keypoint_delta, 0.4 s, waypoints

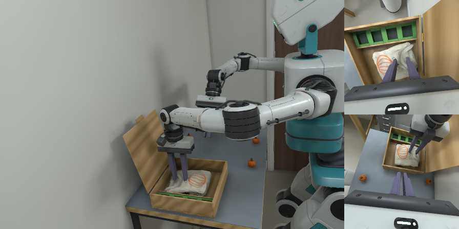R 85 461 958, -28 84 -47, -93 -11 36, 9. L -46 554 813, -1 100 0, -93 0 37, 32. Base. Camera 609, -5 34 94, 99 14 0

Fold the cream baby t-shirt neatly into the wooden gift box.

R500500500504500498496499502 L498516501503501500503500500 B500500500
